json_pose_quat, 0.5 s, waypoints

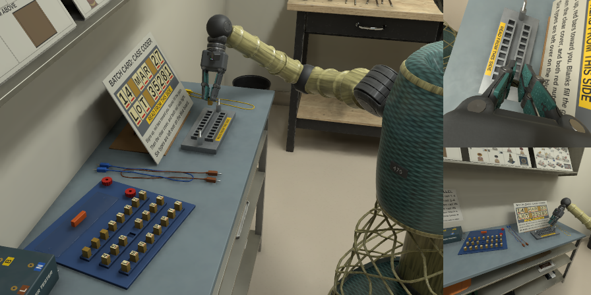R 433 -631 101, 38 36 -85, 68 -73 0, 15. Base. Camera 1295 830 939, -45 -72 -52, -85 53 1
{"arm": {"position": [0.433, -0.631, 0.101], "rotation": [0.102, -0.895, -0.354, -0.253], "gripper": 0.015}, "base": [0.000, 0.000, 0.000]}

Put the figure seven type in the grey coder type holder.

{"arm": {"position": [0.432, -0.633, 0.100], "gripper": 0.008}}
